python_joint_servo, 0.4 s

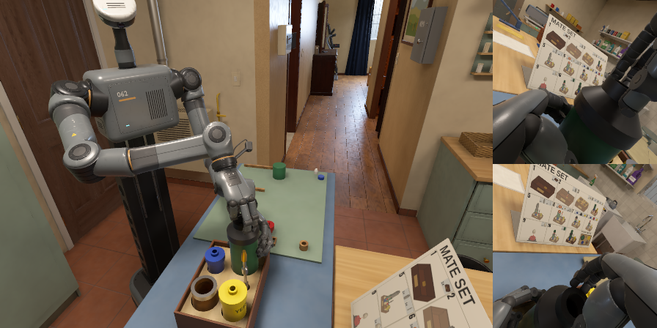R joints 61 24 -58 81 27 -88 79, 682 -23 216, 0 0 -100, 95 -31 0, 63, tips 16 8 124, 27 86 125, 6 88 125, -13 41 61. L joints 17 2 -22 79 24 -20 62, 682 -17 116, 32 -88 -35, -94 -34 0, 72, tips 17 -2 124, 28 -91 125, 6 -90 124, -13 -42 57. Torso joints 801. Base. Camera 1106 -380 663, -66 59 -46, 68 73 -4
right.servo_j([1.070, 0.422, -1.013, 1.421, 0.478, -1.531, 1.374])
right.gripper.move(0.063)
right.move_thumb(0.016, 0.008, 0.124)
right.move_index(0.027, 0.086, 0.125)
right.move_middle(0.006, 0.088, 0.125)
right.move_ring(-0.013, 0.041, 0.061)
left.servo_j([0.300, 0.040, -0.382, 1.376, 0.417, -0.347, 1.077])
left.gripper.move(0.072)
left.move_thumb(0.017, -0.002, 0.124)
left.move_index(0.028, -0.091, 0.125)
left.move_middle(0.006, -0.090, 0.124)
left.move_ring(-0.013, -0.042, 0.057)
torso.move(0.801)
base.move(0.000, 0.000, 0.000)

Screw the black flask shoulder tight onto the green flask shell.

right.servo_j([1.036, 0.621, -0.962, 1.520, 0.878, -1.090, 0.526])
right.gripper.move(0.064)
right.move_thumb(0.017, 0.008, 0.124)
right.move_index(0.027, 0.087, 0.125)
right.move_middle(0.006, 0.087, 0.125)
right.move_ring(-0.013, 0.040, 0.067)
left.servo_j([0.301, 0.040, -0.382, 1.372, 0.419, -0.347, 1.077])
left.gripper.move(0.057)
left.move_thumb(0.017, -0.018, 0.124)
left.move_index(0.027, -0.083, 0.125)
left.move_middle(0.006, -0.083, 0.124)
